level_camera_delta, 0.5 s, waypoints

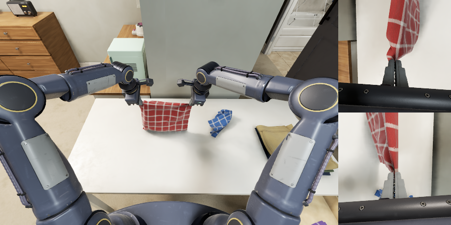R 112 539 535, -14 95 28, 0 -28 96, 1. L -143 538 538, 13 95 28, 0 28 -96, 2. Base. Head 0 49. Camera 1577, 0 75 66, 100 0 0

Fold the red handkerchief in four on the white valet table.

R500534455495500500499 L500534454494500500498 B500500500
